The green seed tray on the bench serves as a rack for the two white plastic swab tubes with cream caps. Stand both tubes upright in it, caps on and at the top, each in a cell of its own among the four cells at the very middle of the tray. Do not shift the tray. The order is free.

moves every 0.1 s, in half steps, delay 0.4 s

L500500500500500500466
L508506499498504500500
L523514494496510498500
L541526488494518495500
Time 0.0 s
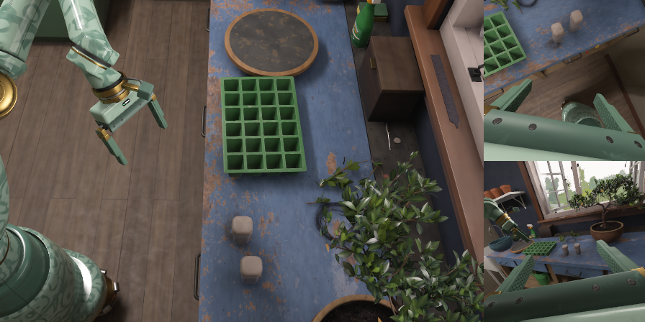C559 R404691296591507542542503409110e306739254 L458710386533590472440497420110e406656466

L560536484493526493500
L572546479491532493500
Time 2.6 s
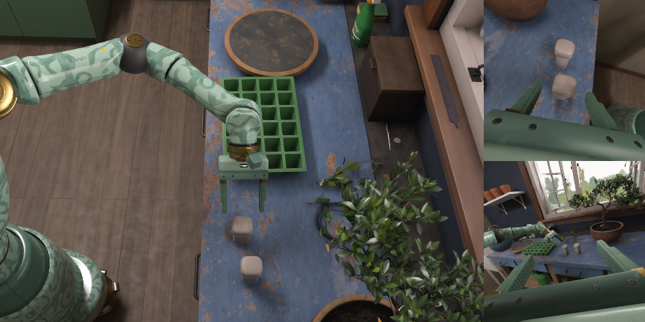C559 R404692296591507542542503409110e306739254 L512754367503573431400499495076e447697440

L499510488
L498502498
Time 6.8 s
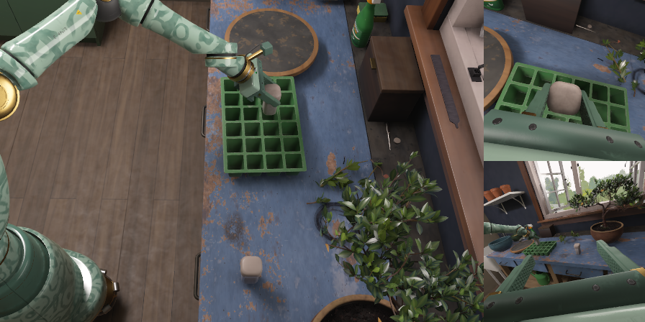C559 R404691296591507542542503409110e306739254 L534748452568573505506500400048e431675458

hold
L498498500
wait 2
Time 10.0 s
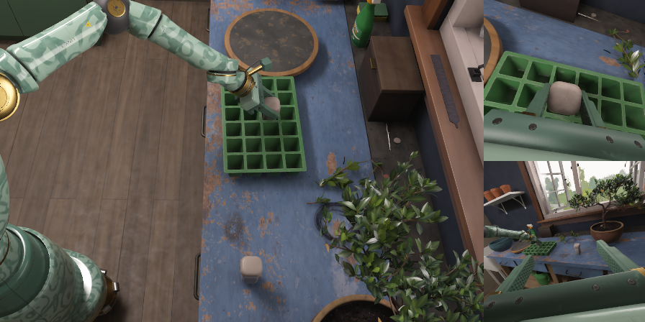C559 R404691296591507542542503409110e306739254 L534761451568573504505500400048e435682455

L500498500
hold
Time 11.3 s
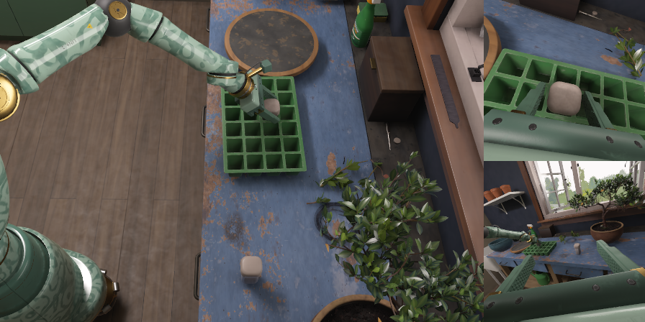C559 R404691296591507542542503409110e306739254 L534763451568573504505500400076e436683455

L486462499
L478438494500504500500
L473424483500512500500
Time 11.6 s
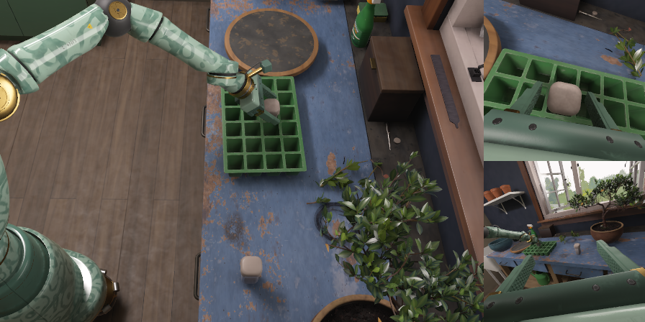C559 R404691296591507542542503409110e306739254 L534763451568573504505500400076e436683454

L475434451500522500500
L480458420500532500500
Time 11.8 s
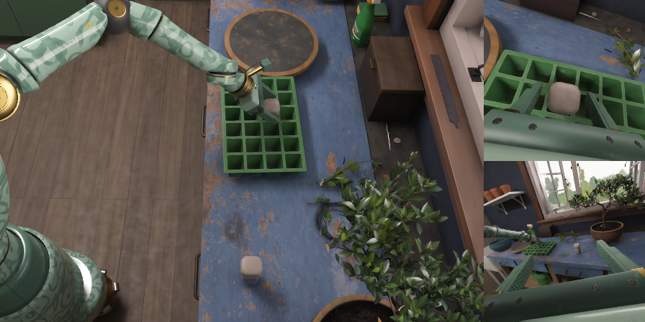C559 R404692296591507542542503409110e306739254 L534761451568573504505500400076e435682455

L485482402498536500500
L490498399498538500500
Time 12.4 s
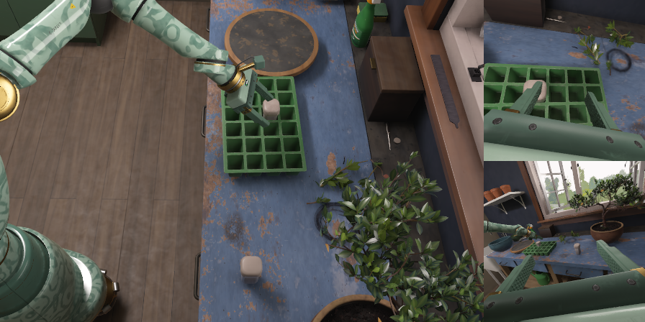C559 R404692296591507542542503409110e306739254 L528746434568573487481500402076e428671459

L490504419498538500500
L490504419498538500500
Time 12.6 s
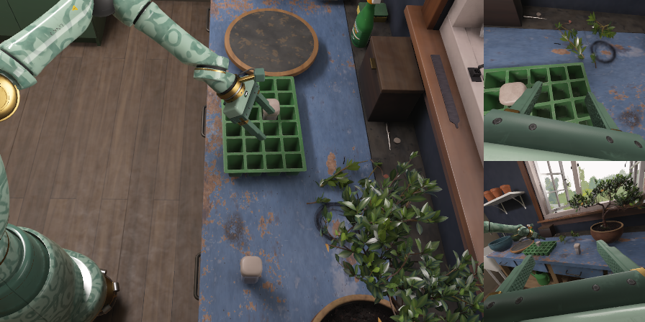C559 R404691296591507542542503409110e306739254 L527747424565573478468501405076e430672458

L488504418500538500500
L488504418500538500500
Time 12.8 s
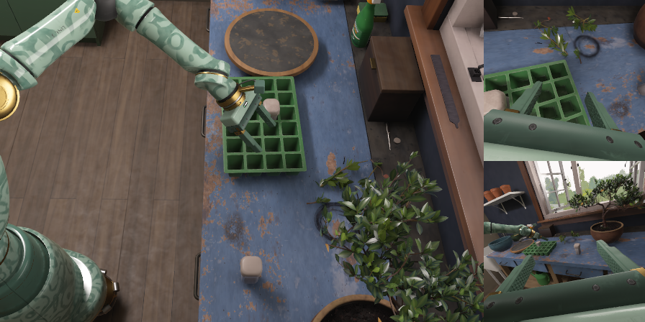C559 R404691296591507542542503409110e306739254 L526747414561572469454500411076e431675458

L488504420498538500500
L488504418498538498500
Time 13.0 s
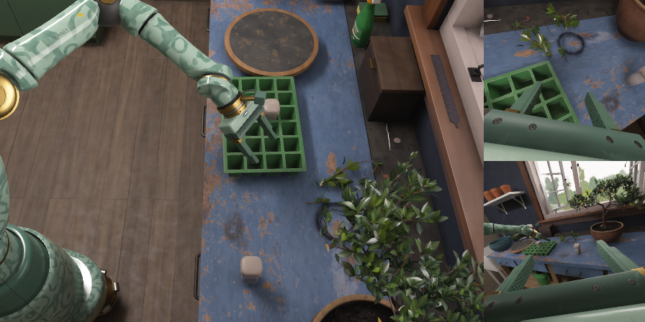C559 R404691296591507542542503409110e306739254 L525748406556572460443500418076e433678457

L488504420500538498500
L488504418500538500500
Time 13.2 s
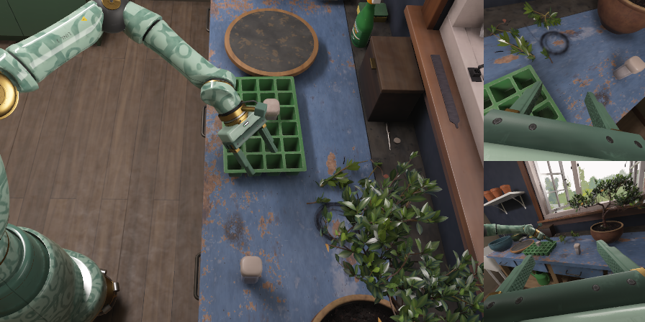C559 R404691296591507542542503409110e306739254 L523749397550573453432500427076e435681455

L488504416498538500500
L486504412498538500500
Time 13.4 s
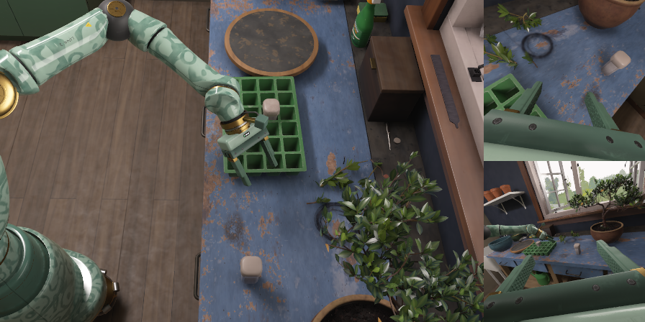C559 R404691296591507542542503409110e306739254 L523749391545572448425500434076e438685453

L487504408500536500500
L487504408500534498500
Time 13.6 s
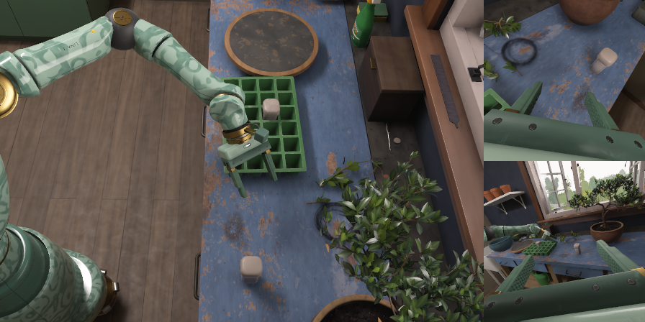C559 R404691296591507542542503409110e306739254 L521750380536572441414500448076e441688449

L488504416500528498500
L489504431500522500500
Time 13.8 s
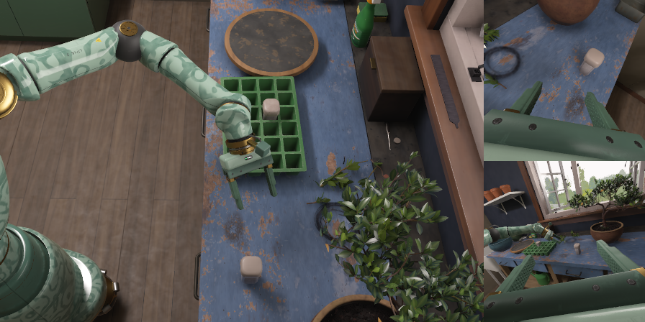C559 R404691296591507542542503409110e306739254 L520750373529572437409500458076e444693445

L491504449500514500500
L495502465500510500500
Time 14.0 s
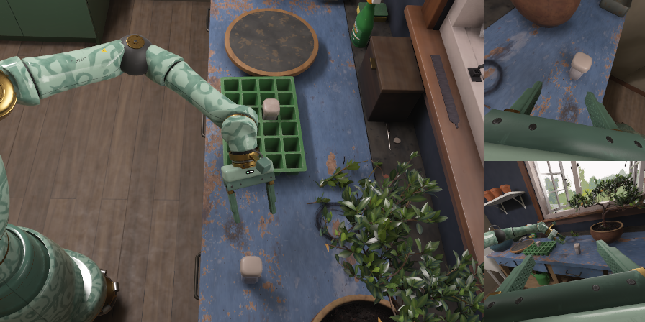C559 R404691296591507542542503409110e306739254 L518751361518572433403500474076e448697439

L498498484
hold
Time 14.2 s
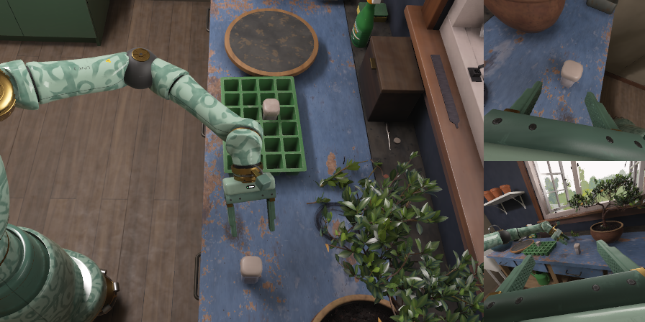C559 R404692296591507542542503409110e306739254 L517752352512572432401500484076e451701432

hold
hold
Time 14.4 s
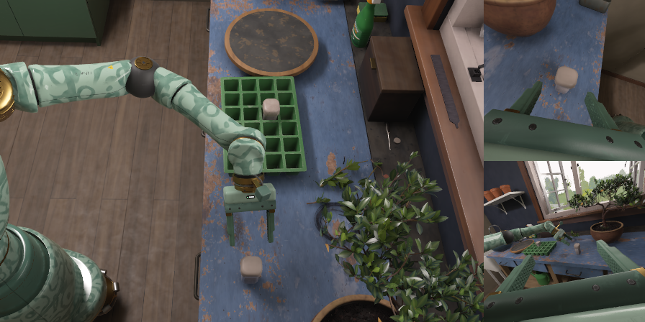C559 R404691296591507542542503409110e306739254 L516752347508572431401500489076e453702427

L501510490498502500500
L504520480498504500500
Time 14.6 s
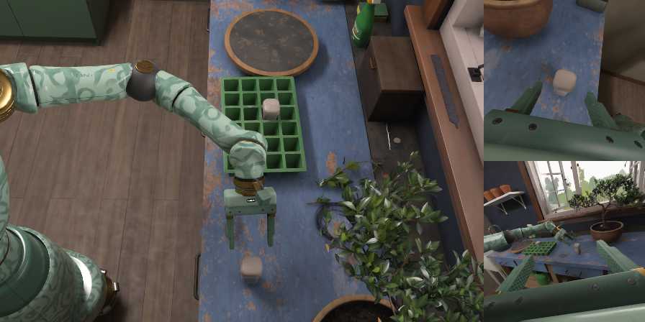C559 R404691296591507542542503409110e306739254 L516752346507572431400500490076e453703425

L505530468500506500500
L504536462500508500500
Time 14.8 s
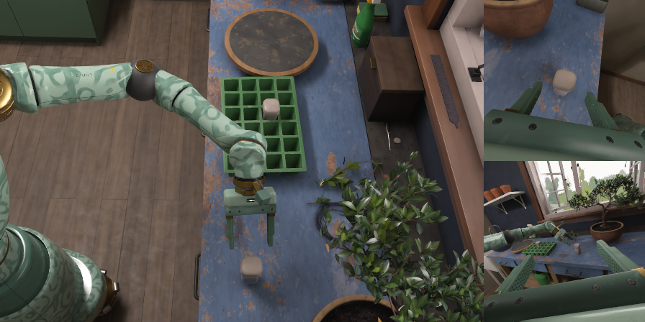C559 R404691296591507542542503409110e306739254 L516752346507572431401500490076e453703425

L502538460500506500500
L501534464500504500500
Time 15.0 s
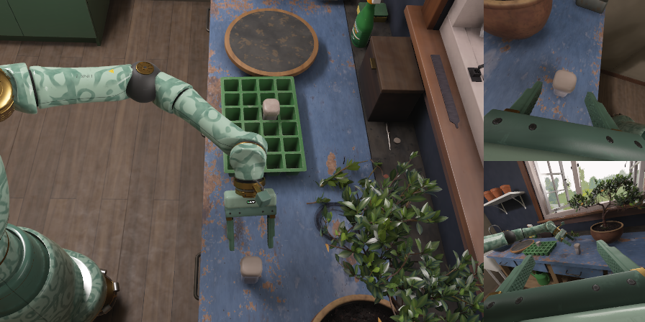C559 R404691296591507542542503409110e306739254 L516754344506572430400500491076e453703424

L501526474
L500518482
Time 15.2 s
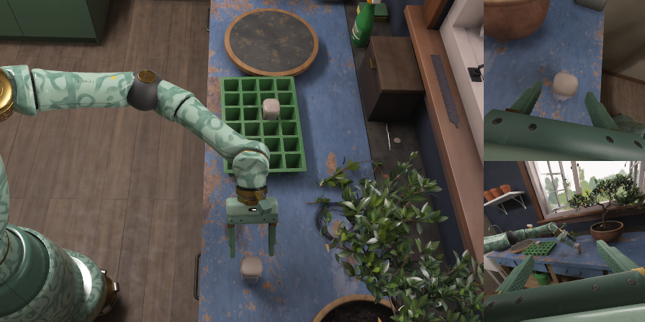C559 R404691296591507542542503409110e306739254 L517757341504572430400500494076e454705420

L501510492
hold
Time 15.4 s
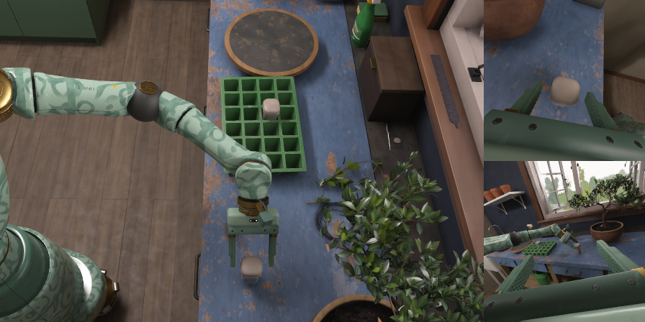C559 R404692296591507542542503409110e306739254 L517761336502572430400499496076e455708414

hold
L498498502500500500461
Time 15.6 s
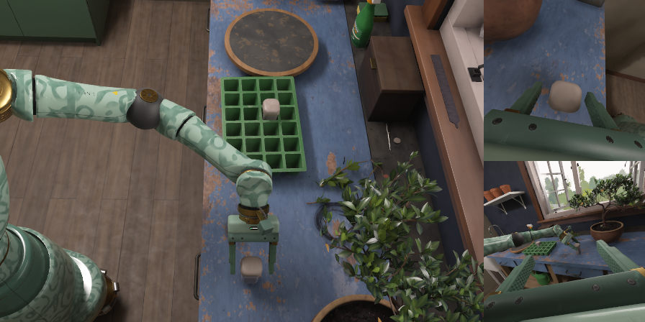C559 R404692296591507542542503409110e306739254 L517764334502572430400499497076e455709410

hold
hold
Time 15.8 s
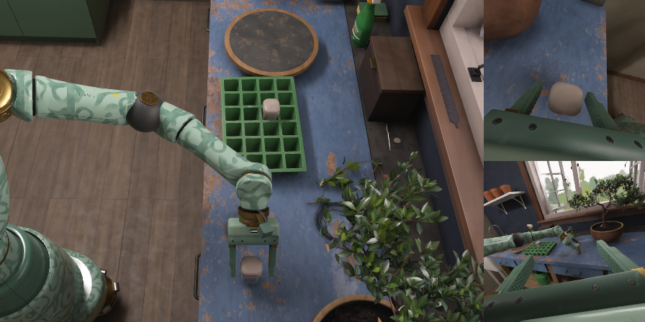C559 R404691296591507542542503409110e306739254 L517765333502572430400500497076e455710409

L500498500
hold
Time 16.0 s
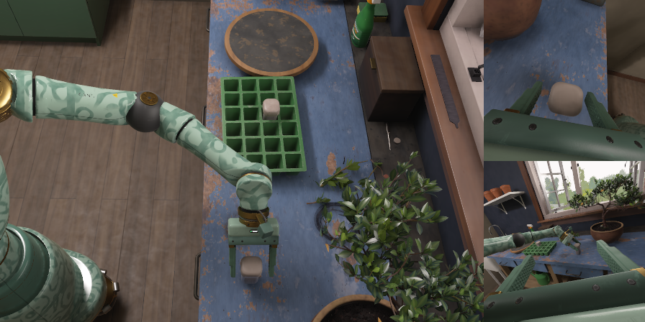C559 R404691296591507542542503409110e306739254 L517765333502572430400500497076e455710409

hold
hold
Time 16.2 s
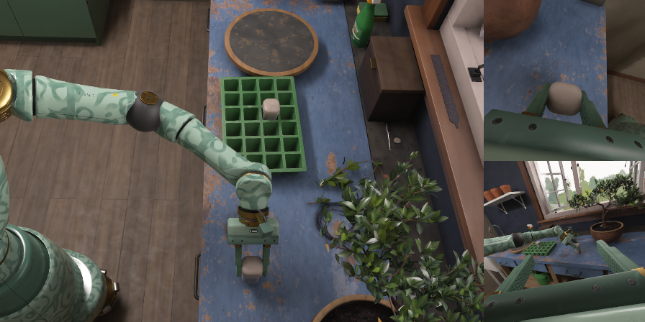C559 R404691296591507542542503409110e306739254 L517765333502572430400500497048e455710409

L500480500
L500460502500496498500
L499436508500488500500e502464542
L500418518500478500500
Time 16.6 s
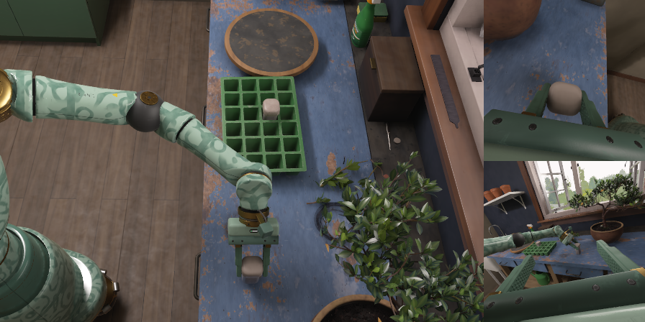C559 R404692296591507542542503409110e306739254 L517765333502572430400500497048e455710409

L502420542502470502500
L504436567500464502500
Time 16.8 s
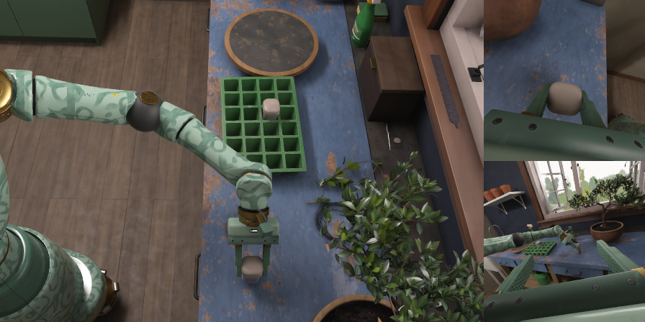C559 R404692296591507542542503409110e306739254 L517763333502572430400500497048e456709409

L506462581500462500500
L506484587500462500500
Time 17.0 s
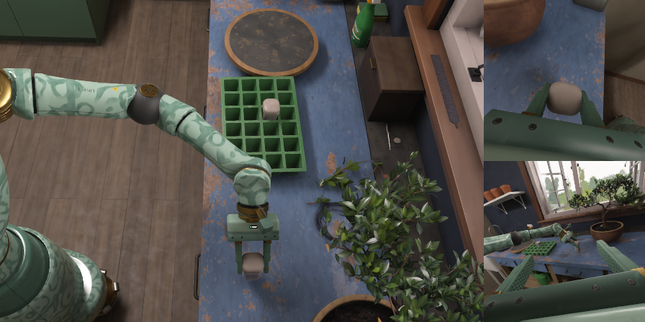C559 R404692296591507542542503409110e306739254 L518757334506572431400500492048e456706413

L504496587500464502500
L504498587500462500500
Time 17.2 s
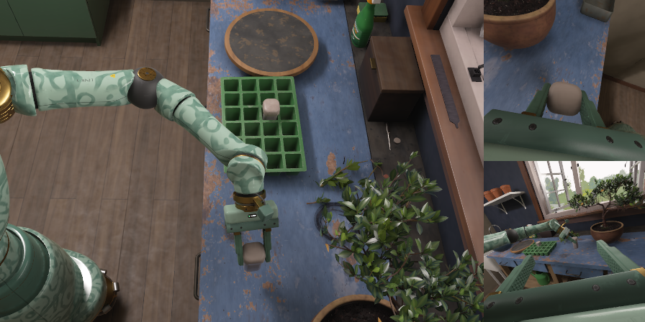C559 R404691296591507542542503409110e306739254 L518748337513572432402500481048e455701421

L504500585500462500500
L504500585500462500500
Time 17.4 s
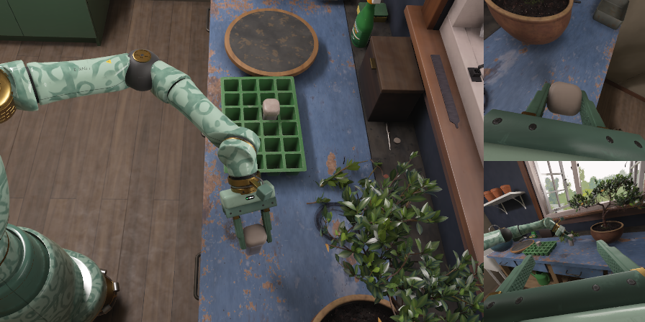C559 R404691296591507542542503409110e306739254 L519744346523572434405500467048e452697431

L506500583502462502500
L504500583502462502500
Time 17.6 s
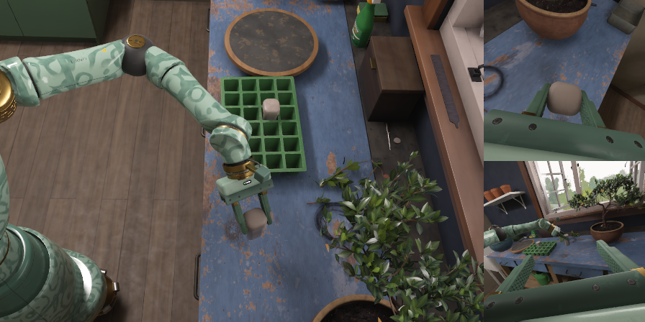C559 R404691296591507542542503409110e306739254 L519743355531572438411500455048e448694438

L504500581500462500500
L502500583500462500500
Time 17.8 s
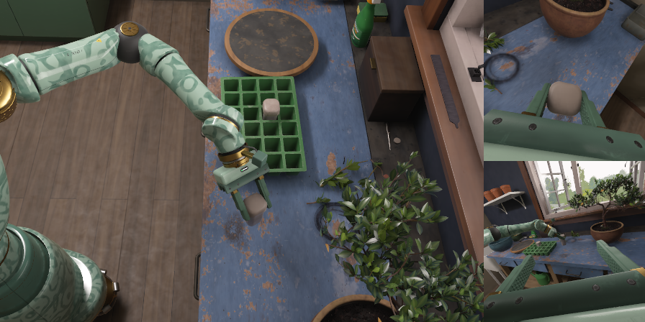C559 R404691296591507542542503409110e306739254 L520743364540571443418500443048e444691444

L502500585500460500500
L502498585500460500500
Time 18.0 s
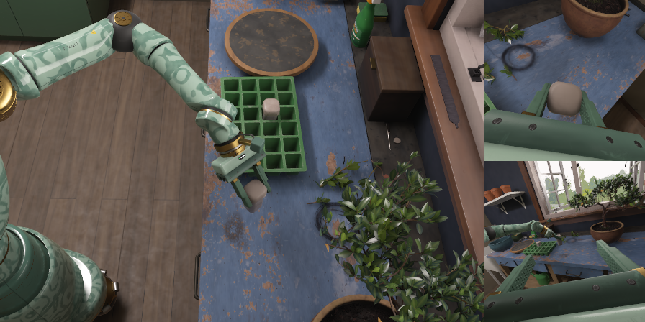C559 R404691296591507542542503409110e306739254 L520743373547572449427500432048e441688449

L502500587500462500500
L501500591500462500500
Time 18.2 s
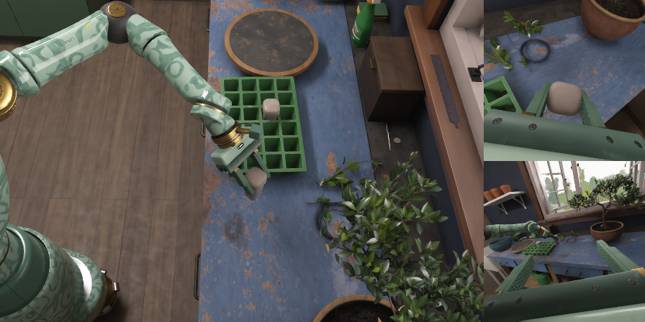C559 R404691296591507542542503409110e306739254 L521743382554572456437500422048e438685453

L501498595500462500500
L501500597500462500500
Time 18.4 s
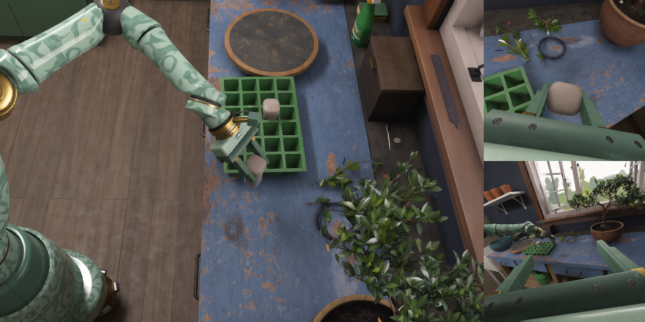C559 R404691296591507542542503409110e306739254 L521743391560572464449500414048e434682456

L500500600500462500500
L498502600502464500500e476494516
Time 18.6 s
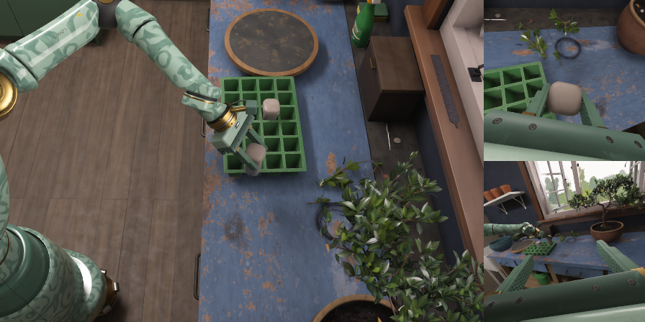C559 R404691296591507542542503409110e306739254 L521743400564572473461500408048e432680458

L497510590502470500500
L499518572500478500500
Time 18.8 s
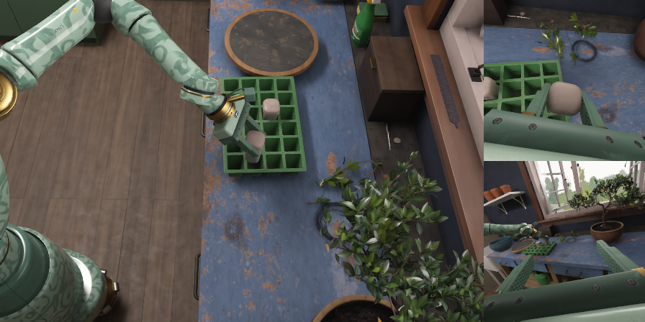C559 R404691296591507542542503409110e306739254 L521743410567572482474499403048e429677460

L500524546500488500500
L500524522500494500500
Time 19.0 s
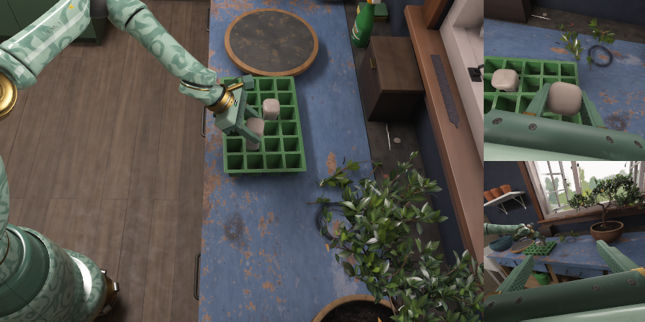C559 R404691296591507542542503409110e306739254 L522743421569572491488499401048e426676461

L499516508
hold
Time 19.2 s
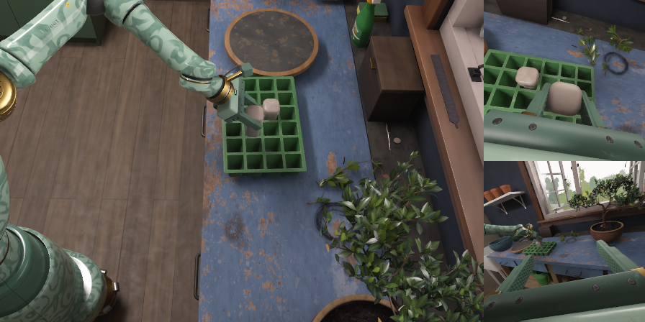C559 R404691296591507542542503409110e306738254 L522744431570572499499500400048e424675463

hold
L498498498
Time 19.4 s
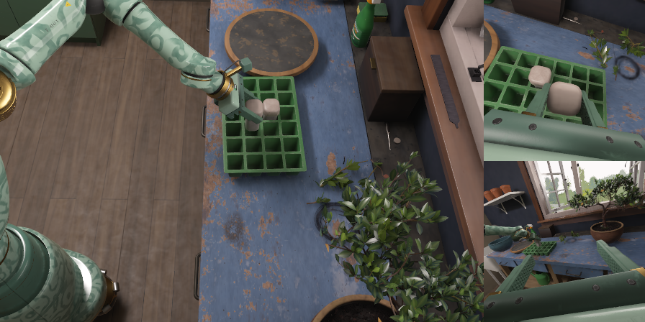C559 R404691296591507542542503409110e306739254 L522747436570572503504500400048e424676463

hold
L500502498500502500500
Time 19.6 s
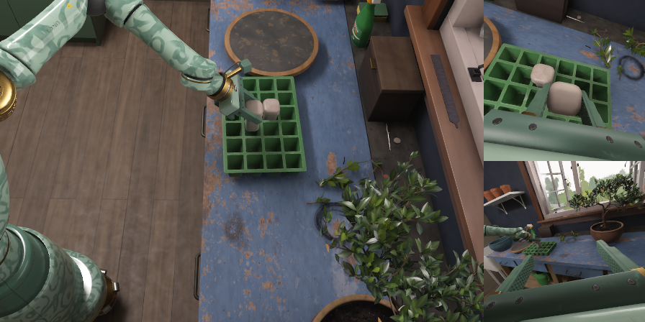C559 R404692296591507542542503409110e306739254 L522749437570572504505500400048e424676463

L502506498
L504510498500502500500
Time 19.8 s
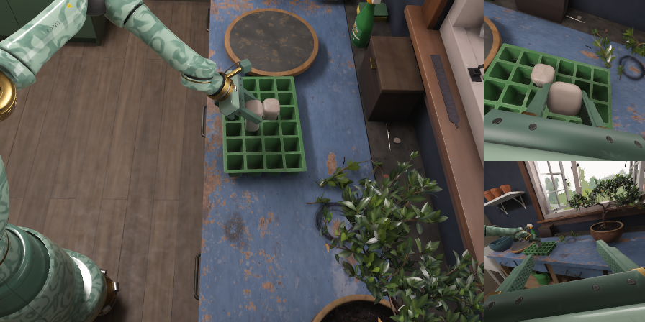C559 R404691296591507542542503409110e306739254 L522749437570572504505500400048e424676463

L502510498
L500510498
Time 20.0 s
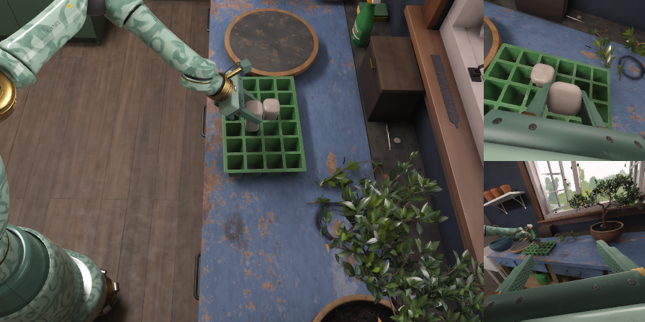C559 R404691296591507542542503409110e306739254 L522749437570572503505500400048e424676463

L500510500
L500510500
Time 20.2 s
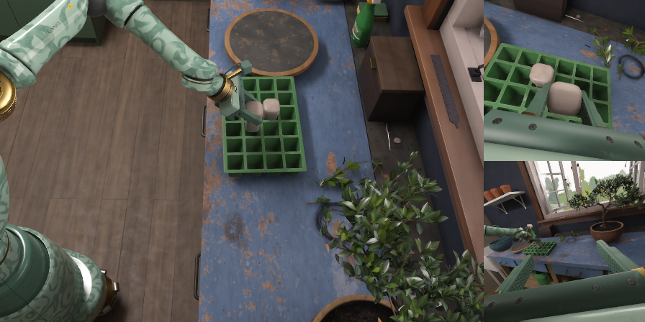C559 R404691296591507542542503409110e306739254 L522750437570572503504500400048e425676463

L500510500
L498510500
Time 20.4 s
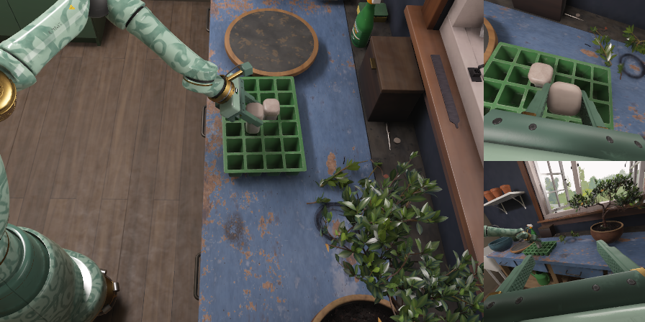C559 R404691296591507542542503409110e306739254 L522751437570572502504500400048e425677462

L498510500
L500510500
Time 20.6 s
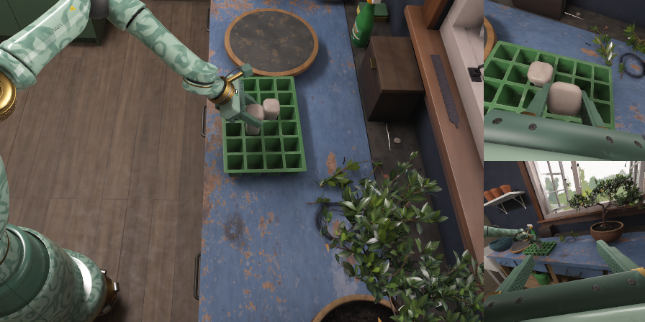C559 R404691296591507542542503409110e306739254 L522752437570572502504500400048e426677462

L500510500
L500510500
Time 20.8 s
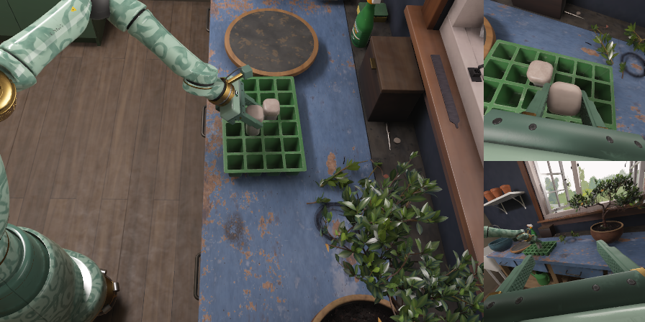C559 R404691296591507542542503409110e306739254 L522753437570572502504500400048e426678462

L500510500
L498510500
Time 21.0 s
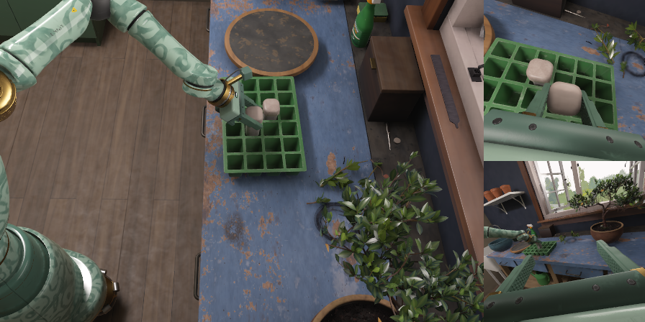C559 R404691296591507542542503409110e306739254 L522755437570572502504500400048e426678462

L498510502
L500510500
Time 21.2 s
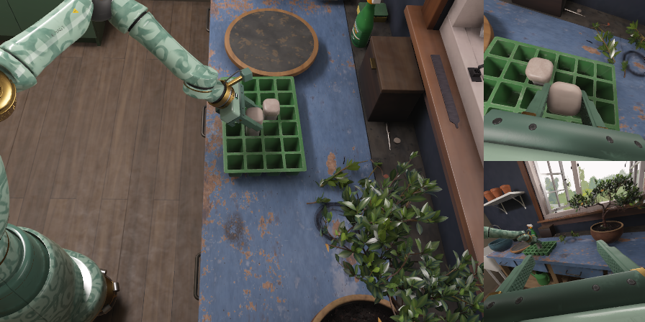C559 R404691296591507542542503409110e306739254 L522756437570572502504500400048e427679462

L500510500
L500510500
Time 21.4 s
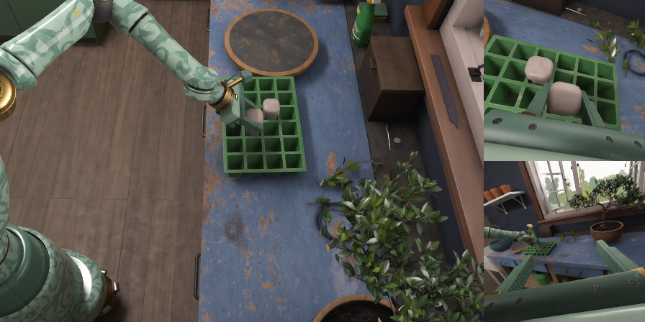C559 R404691296591507542542503409110e306739254 L522757437569572502504500400048e427679461

L500510500
L500510500
